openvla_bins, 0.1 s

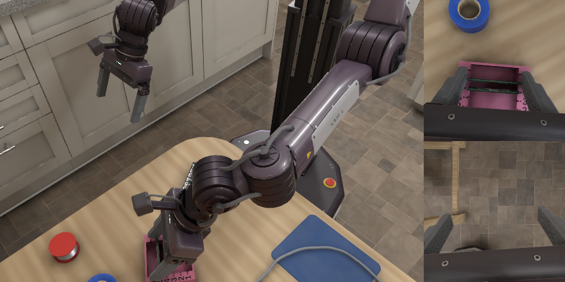R -216 -85 885, -31 81 49, -75 -53 40, 110. L -96 195 668, -49 64 59, -15 -73 67, 69. Camera 662, -1 -67 -74

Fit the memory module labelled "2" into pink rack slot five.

128 128 128 128 128 128 255 128 128 128 128 128 128 186
